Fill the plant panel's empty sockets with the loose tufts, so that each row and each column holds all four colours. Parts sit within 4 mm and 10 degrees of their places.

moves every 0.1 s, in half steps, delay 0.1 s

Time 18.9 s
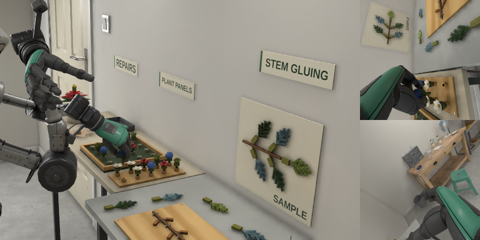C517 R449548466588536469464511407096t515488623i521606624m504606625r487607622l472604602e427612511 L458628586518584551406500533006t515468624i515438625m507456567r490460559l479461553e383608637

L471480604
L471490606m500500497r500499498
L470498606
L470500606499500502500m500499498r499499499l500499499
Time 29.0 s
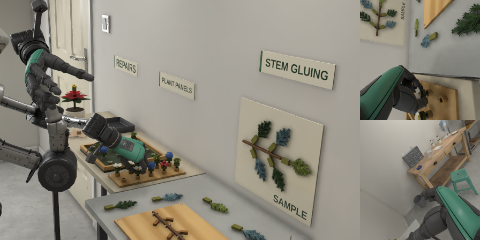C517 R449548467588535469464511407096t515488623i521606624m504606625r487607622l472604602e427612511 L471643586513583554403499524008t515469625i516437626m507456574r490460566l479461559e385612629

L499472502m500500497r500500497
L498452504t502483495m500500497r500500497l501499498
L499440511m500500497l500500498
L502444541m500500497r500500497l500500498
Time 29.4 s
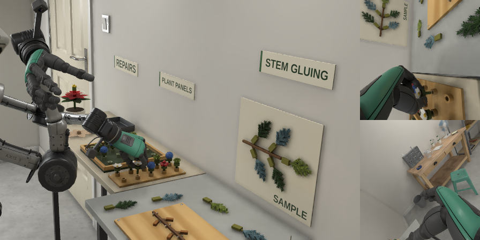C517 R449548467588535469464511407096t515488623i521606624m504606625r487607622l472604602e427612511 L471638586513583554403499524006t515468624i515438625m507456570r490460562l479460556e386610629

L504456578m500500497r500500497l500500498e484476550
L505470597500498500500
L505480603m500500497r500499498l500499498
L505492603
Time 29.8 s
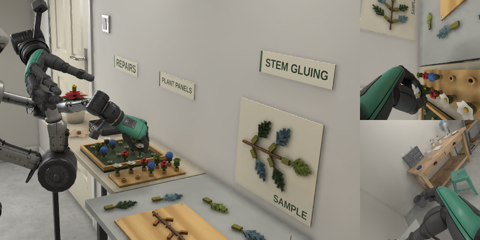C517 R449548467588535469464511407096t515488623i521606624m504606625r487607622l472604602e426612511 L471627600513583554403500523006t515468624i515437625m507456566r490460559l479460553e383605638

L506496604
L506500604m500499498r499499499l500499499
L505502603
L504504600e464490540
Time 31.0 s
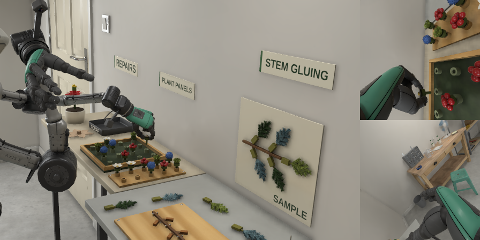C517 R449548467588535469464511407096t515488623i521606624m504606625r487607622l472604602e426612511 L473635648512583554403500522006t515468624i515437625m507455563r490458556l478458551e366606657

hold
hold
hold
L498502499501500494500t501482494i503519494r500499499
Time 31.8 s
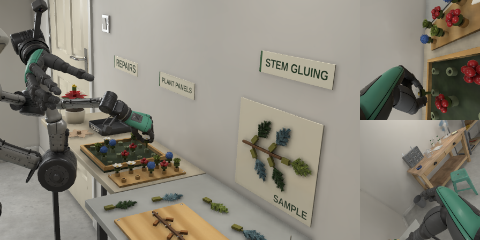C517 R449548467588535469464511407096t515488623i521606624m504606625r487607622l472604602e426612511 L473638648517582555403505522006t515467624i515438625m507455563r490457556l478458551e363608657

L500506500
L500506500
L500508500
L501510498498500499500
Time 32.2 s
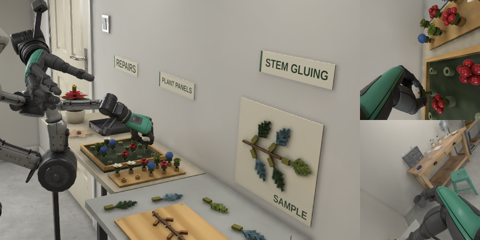C517 R449548467588535469464511407096t515488623i521606624m504606625r487607622l472604602e426612511 L473640648516582555403504522006t515467624i515438625m507455563r490457556l478458551e363609657

L499512497499500497500
L498516499499500497500t504481494
L497518501
L497520501499500497500
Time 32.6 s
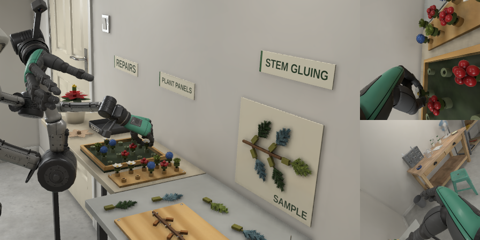C517 R448548466588535469464511407096t515488623i521606624m504606625r487607622l472604602e426612511 L473642648518582555403507522006t513467624i515438625m507455563r490457556l478458551e362610657

L499520502
L499516502
hold
L500506500500500504500
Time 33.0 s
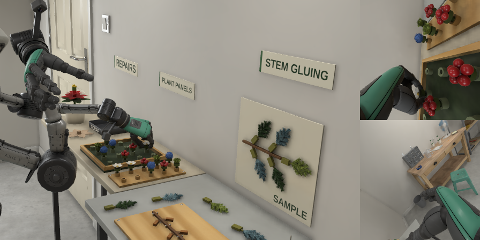C517 R448548466588535469464511407096t515488623i521606624m504606625r487607622l472604602e426612511 L473644648519581555403508522006t513468624i515438625m507455563r490457556l478458551e361611657

L499502502t506481493
L499498502500500504500
L502496501500500504500
L500496500
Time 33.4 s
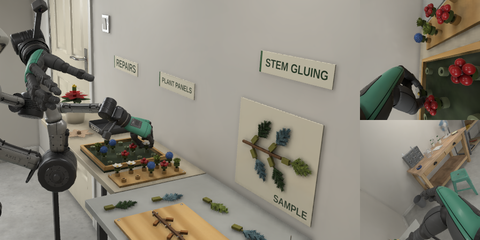C517 R449548467588535469464511407096t515488623i521606624m504606625r487607622l472604602e426612511 L473643648517582555403505522006t515468624i515438625m507455563r490457556l478458551e362611657

hold
hold
hold
hold
Lt501486496i502514496
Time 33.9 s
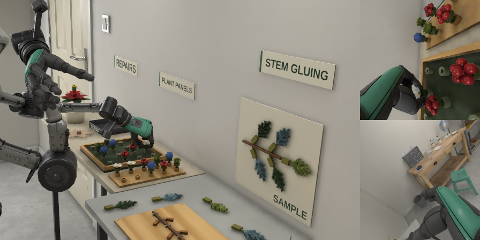C517 R449548467588535469464511407096t515488623i521606624m504606625r487607622l472604602e427612511 L473643648517582555403505522006t516468624i515438625m507455563r490457556l478458551e362610657

L500500500t501495499i501505499
Lt500501500i500499500
Lt500501500i500499500
L500500500t500502500i500498500
Lt500502500i500498500
L500498500t500506500i500495500m500500502r500501501l500501501
L500496500t500510500i500491500m500501506r500501502l500500503
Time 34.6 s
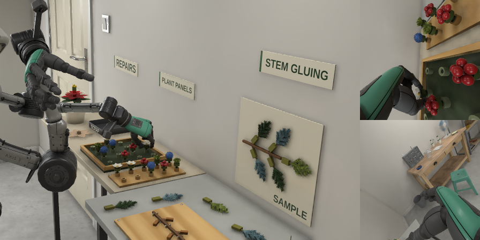C517 R449548467588535469464511407096t515488623i521606624m504606625r487607622l472604602e426612511 L473643648517582555403505522011t516471624i515435626m507455563r490457556l478458551e363610657

Lm500502507r500501505l500501503
Lm499501507r500501504l501503504
Lm499500506r500501507l501502505
Lr500501505l500500503
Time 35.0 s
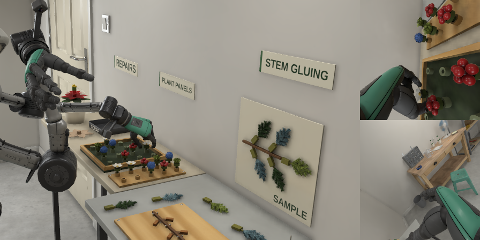C517 R449548467588535469464511407096t515488623i521606624m504606625r487607622l472604602e426612511 L473643648517582555403505522023t516480624i515426626m507457570r490459560l478460555e363610657

L498498499r500501504l500499503
L498488499r500500502l500500502
L499474497
L504460484e513482500
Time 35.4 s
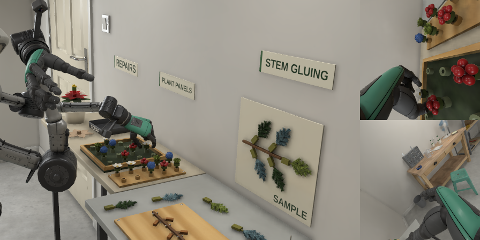C517 R449548467588535469464511407096t515488623i521606624m504606625r487607622l472604602e426612511 L472642648517582555403505522025t516481624i515426626m506456574r490460565l478460559e363610657

L506456465
L509460437501500503500
L512472414
L513482402501500503500
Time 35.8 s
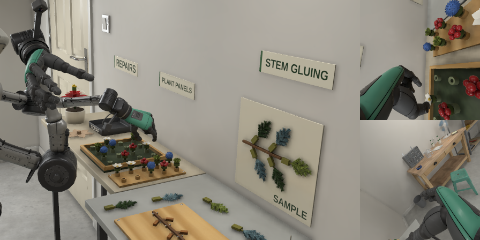C517 R449548467588535469464511407096t515488623i521606624m504606625r487607622l472604602e427612511 L474633640516582555403504522025t516481624i515426626m506456574r490460566l478461559e367607655

L512490399498500504500
L513496397e548496448
L514502400499500502500e546494445
L513506402501500503500
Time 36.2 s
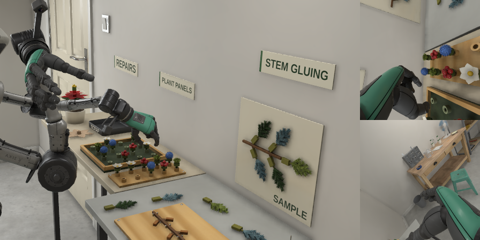C517 R449548467588535469464511407096t515488623i521606624m504606625r487607622l472604602e427612511 L477631619514583554403502523025t516481624i515426626m506456574r490460566l478461559e378607644

L512512405
L510520418499502502500
L509524433
L505532458
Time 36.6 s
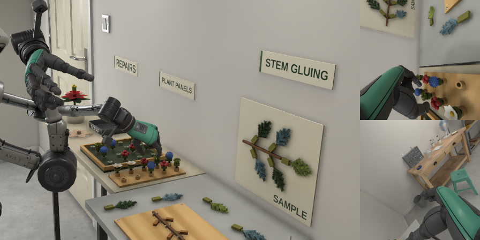C517 R449548466588535469464511408096t515488623i521606624m504606625r487607622l472604602e426612511 L480634599513583554403500523025t516481624i515426626m506456574r490460566l478461559e386607631

L504536479500500500500
L501532494
L499522497
hold
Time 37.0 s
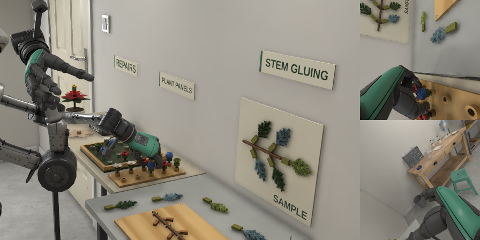C517 R449548467588535469464511407096t515488623i521606624m504606625r487607622l472604602e426612511 L481641592512583554403499523025t516481624i515426626m506456574r490460566l478461559e387610626

hold
L500500500
hold
Lt500497500i500503500
L500502500t500495500i500505500
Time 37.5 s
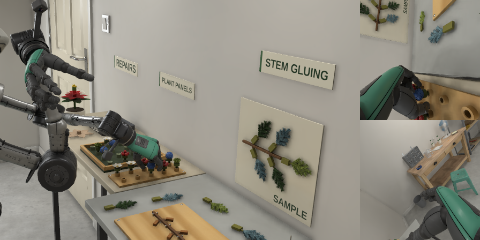C517 R449548467588535469464511407096t515488623i521606624m504606625r487607622l472604602e426612511 L481643592512583554403500523025t516481624i515426626m506456574r490460566l478461559e387610626

L502504501i500505500
Lt499496500i499505500
Lt499497500i499506500
Lt500497500i500506500
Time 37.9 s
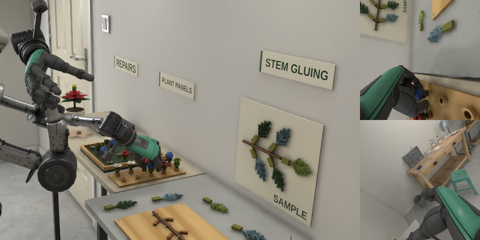C517 R449548467588535469464511407096t515488623i521606624m504606625r487607622l472604602e426612511 L481643593512583554403500523017t516476624i515431626m506456574r490460566l478461559e387610626

Lt500496500i501507500
Lt500496500i501507500
Lt500496500i501506500
Lt500499500i500503499
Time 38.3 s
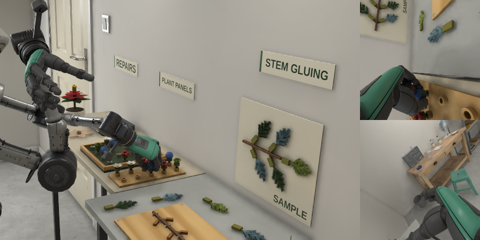C517 R449548467588535469464511407096t515488623i521606624m504606625r487607622l472604602e426612511 L481643592512583554403500523010t515472624i516438626m506456574r490460566l478461559e387610626

Lt501493498i501508497m500500499r500500499l501500499
Lt501486496i502514495m500500497r500500497l501500497
Lt502482495i503517494
L497498501t501483495m500500497r500500497l501500497
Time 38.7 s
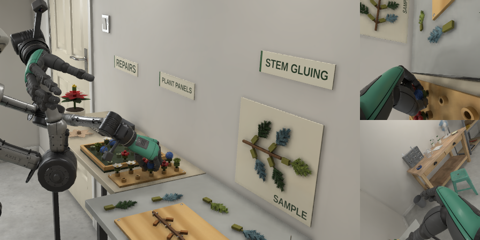C517 R449548467588535469464511407096t515488623i521606624m504606625r487607622l472604602e426612511 L482643592512583554403500523008t515471624i516440625m506456573r490460565l479461558e387610626

L497486501t501483495m500500497r500500497l501500498
L499470502i502518494m500500497l501500498
L496448507m500500497r500500497l500500498e508476511
L491436518e505470521
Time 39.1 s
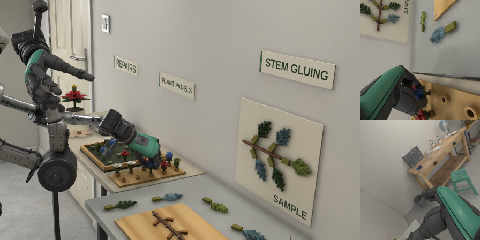C517 R449548467588536469464511407096t515488623i521606624m504606625r487607622l472604602e426612511 L481640593513583554403500523007t515470624i516440626m506456569r490460561l480461555e387610626

L477442547t502483495m500500497r500500497l500500498
L463458578
L454476596
L453486599i503517493m500500497r499499499l500499499
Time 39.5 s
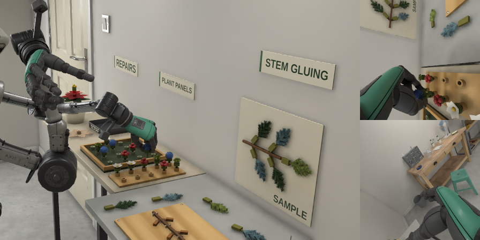C517 R449548466588536469464511407096t515488623i521606624m504606625r487607622l472604602e426612511 L477629602513583554403500523007t515471624i516440626m506456566r491460558l479461553e384606636

L453492599
L453498599e433498572
L453498599m500499499r500499499l500499499e430492568
L452500601
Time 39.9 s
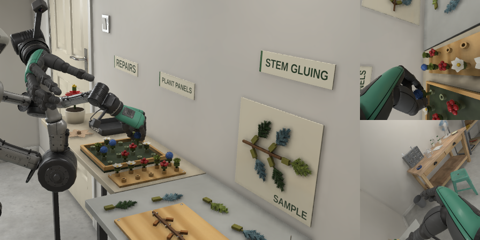C517 R449548466588535469464511407096t515488623i521606624m504606625r487607622l472604602e426612511 L466627623513583554403500523007t515471624i516441626m506456563r490459557l479460552e371607652

L453500599
L454500598r500498499l500499499
L454502598
L454504596
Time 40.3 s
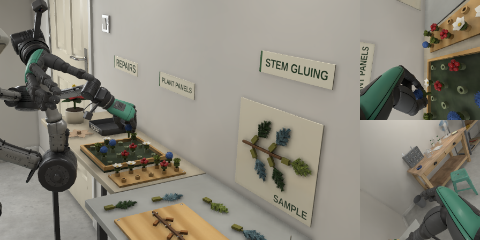C517 R449548467588535469464511407096t515488623i521606624m504606625r487607622l472604602e427612511 L456626645513583554403500523008t515471624i516441625m506455562r490458556l478459551e354605664

L460510585
L467518571
L480532539
L494542513
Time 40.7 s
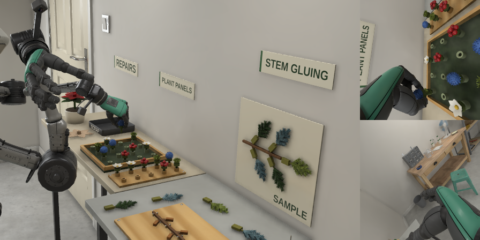C517 R449548467588535469464511407096t515488623i521606624m504606625r487607622l472604602e427612511 L446629663513583554403500523008t515471624i516441625m506455562r490457556l478458550e339601670

L500538500e496502500
L501526498
L500512500
hold
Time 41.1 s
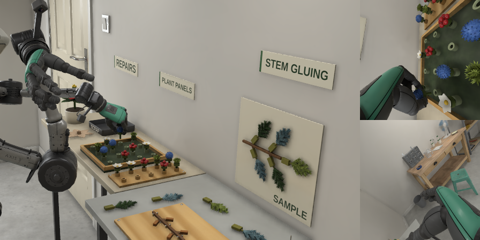C517 R449548467588535469464511407096t515488623i521606624m504606625r487607622l472604602e427612511 L446636665513583555403500523008t515471624i516441625m506455562r490457556l478458550e336602670

hold
hold
L500506500498502499500t502481494i503519493
L500510500494500499500t502480493
L499510502
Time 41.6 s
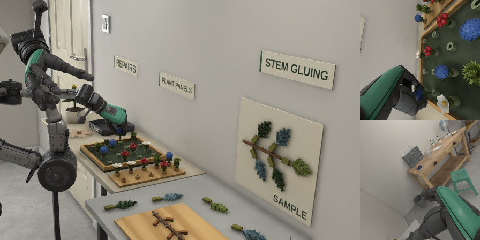C517 R449548467588535469464511407096t515488623i521606624m504606625r487607622l472604602e427612511 L446637665514583554403501524008t515471624i516441625m506455562r490457556l478458550e336602670

L500506500498500499500i504520492
L500506500
L498508499
L498510499501500498500
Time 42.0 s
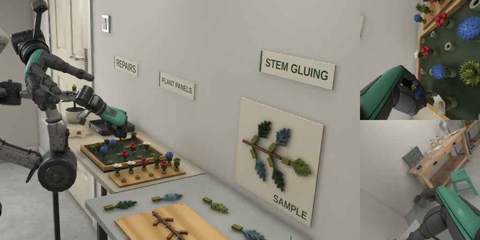C517 R449548467588535469464511407096t515488623i521606624m504606625r487607622l472604602e427612511 L446639665514584552403502523007t515470624i518440626m506455562r490457556l478458550e335603670

L498514499
L498516499499500497500t505482494
L497520501
L497518501498500499500
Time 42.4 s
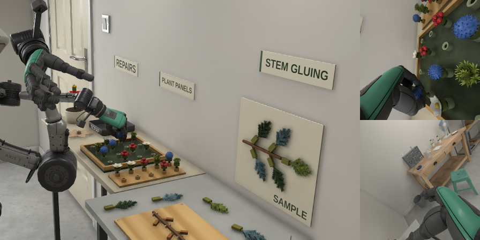C517 R449548466588535469464511407096t515488623i521606624m504606625r487607622l472604602e427612511 L446641665516584552403503524007t513469623i518440626m506455562r490457556l478458550e335603670

L497518501498500499500t507482494
L497516501
hold
L498506499500500504500
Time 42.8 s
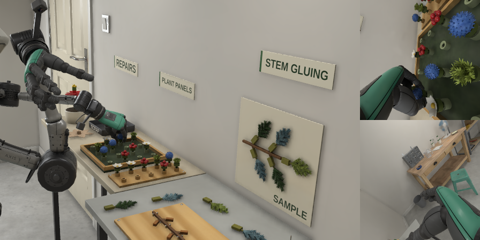C517 R448548466588535469464511407096t515488623i521606624m504606625r487607622l472604602e426612511 L446643665517584552403505524007t513469623i518440626m506455562r490457556l478458550e334604670

L500502500t508482495
L500500500500500504500
L500498500500500504500
L498498499
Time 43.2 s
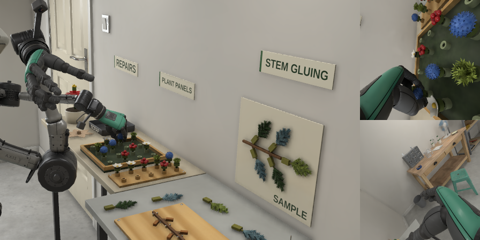C517 R449548467588535469464511407096t515488623i521606624m504606625r487607622l472604602e427612511 L446643665515584552403503524007t515470624i518440626m506455562r490457556l478458550e335604670

hold
hold
Lt504485496i500516494
L500502500t501495499i499505499
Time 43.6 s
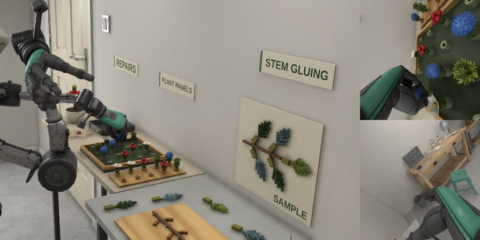C517 R449548467588535469464511407096t515488623i521606624m504606625r487607622l472604602e427612511 L446642665514584552403502524007t516470624i518440626m506455562r490457556l478458550e335604670

Lt500501500i501499500
Li501498500
Lt500501500i501498500
L500500500t500502500i500498500
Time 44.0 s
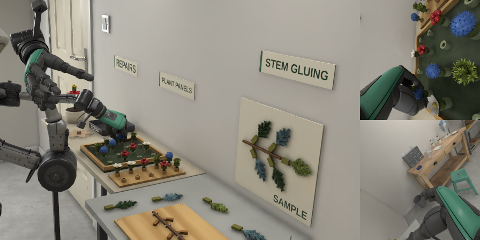C517 R449548466588535469464511407096t515488623i521606624m504606625r487607622l472604602e427612511 L446643665514584552403502524010t516472624i518438626m506455562r490457556l478458550e335604670

L500496500t500505500i500494500m500501502r500501501l500501501
Lt500511500i499488500m500501506r500501502l501503503
L500496500t499508500i498490500r500502506l500501504
Lt499504500i498494499m500500506r500501504l501502504
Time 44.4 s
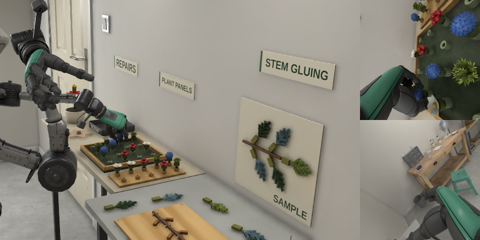C517 R449548467588535469464511407096t515488623i521606624m504606625r487607622l472604602e427612511 L446643665514584552403502524018t516477625i518432626m506456565r490458557l478459552e335604670

Lm500500506r500503504l501501505
Lr500502503
L500498500m500500503r500501503l500499503
L500486500i499500500l500500502
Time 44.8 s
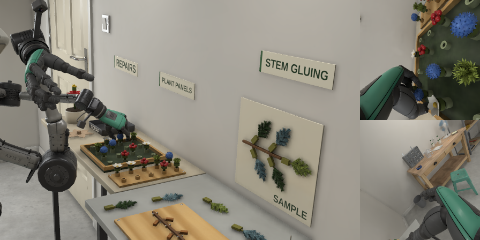C517 R449548467588535469464511407096t515488623i521606624m504606625r487607622l472604602e427612511 L446642665514584552403502524025t515481625i516426625m506456573r490461562l479461557e335604670

L500472500m500500501r500500502
L502452496r500500502
L505440489502498501500r500499501
L525442463502494501500r500499501
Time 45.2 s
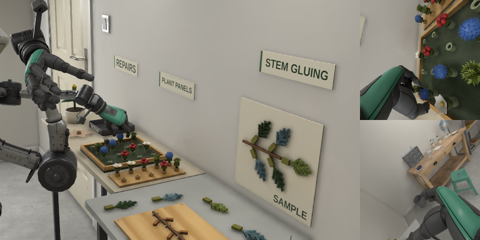C517 R449548467588535469464511407096t515488623i521606624m504606625r487607622l472604602e427612511 L446637665514584552403502524025t515481625i515426625m506456574r490461565l479461559e336602670

L546454436499490502500
L556468419499488502500
L559480413500488500500e596508456
L559490413500490500500
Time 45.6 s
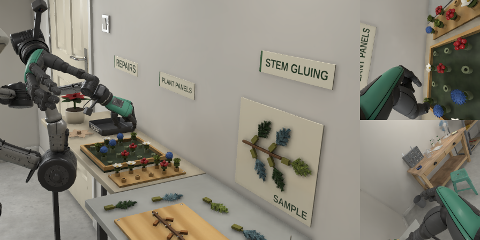C517 R449548467588535469464511407096t515488623i521606624m504606625r487607622l472604602e427612511 L454627653510585552402501518025t515481625i515426625m506456574r490460566l479461559e351604666

L559494413500490500500
L559498413500488500500
L559500413500488500500
L559500413500488500500
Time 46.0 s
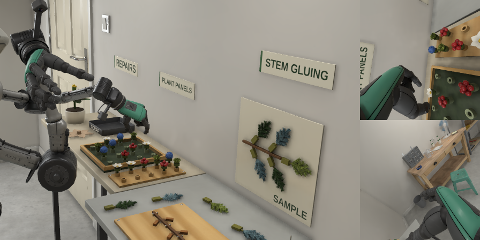C517 R449548467588535469464511407096t515488623i521606624m504606625r487607622l472604602e426612511 L467625635505585553400500509025t515481625i515426625m506456574r490460566l479461559e371605653

L559500413500488500500
L561498414500488500500e564476411
L561500414501490498500e558470406
L557508417501490498500
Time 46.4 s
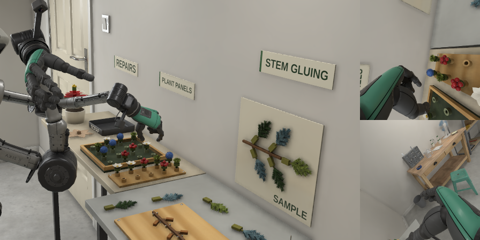C517 R449548467588535469464511407096t515488623i521606624m504606625r487607622l472604602e427612511 L480626616499585552400499499025t515481625i515426625m506456574r490460566l479461559e387602634

L551522425498490499500e537472404
L535544448498494499500e521478435
L520556474e510490467
L508558493e504500488
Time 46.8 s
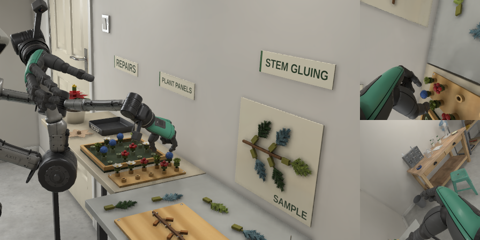C517 R449548466588536469464511408096t515488623i521606624m504606625r487607622l472604602e427612511 L491631600494585552400498492025t515481625i515426625m506456574r490460566l479461559e395596615

L503550499e501502498
L501538503e501500503
L499524502e500500504
L499510502
